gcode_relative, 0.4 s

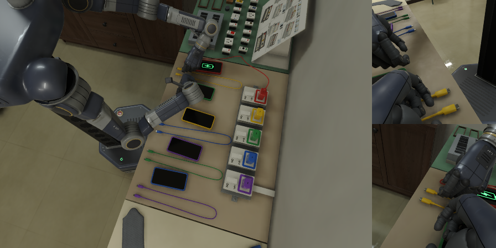R 407 -11 41, -40 18 -90, 42 91 0, 10, tips 18 29 107, 18 65 107, 7 43 74, -10 40 66, -21 39 59. L 450 122 21, -39 19 -90, 44 90 0, 11, tips 17 -28 106, 18 -65 107, 6 -43 75, -10 -41 67, -21 -39 60. Base. Camera 395 -549 920, 2 36 -93, 99 -15 -4

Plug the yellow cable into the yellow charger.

T1 G91 G1 X-0.2 Y0.3 Z0.1 A0.0 B0.0 C0.0 S10.3
T2 G91 G1 X-20.7 Y1.7 Z-19.1 A-0.2 B-0.2 C-0.8 S11.2
